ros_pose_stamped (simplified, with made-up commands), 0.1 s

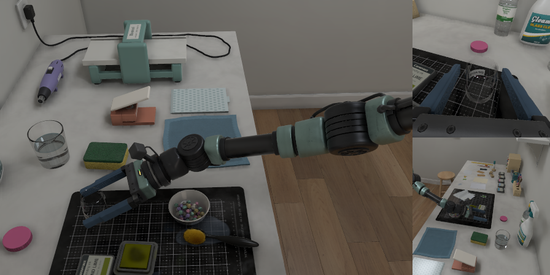R 640 363 44, 47 81 -34, 87 -50 0, 74. Camera 106 581 676, 52 -55 -65, -73 -68 -1
pose: {position: {x: 0.6404, y: 0.3631, z: 0.0442}, orientation: {x: -0.710, y: -0.410, z: -0.495, w: 0.288}}
gripper: {position: 0.0737}

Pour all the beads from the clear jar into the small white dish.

pose: {position: {x: 0.6333, y: 0.3511, z: 0.0658}, orientation: {x: -0.710, y: -0.410, z: -0.495, w: 0.287}}
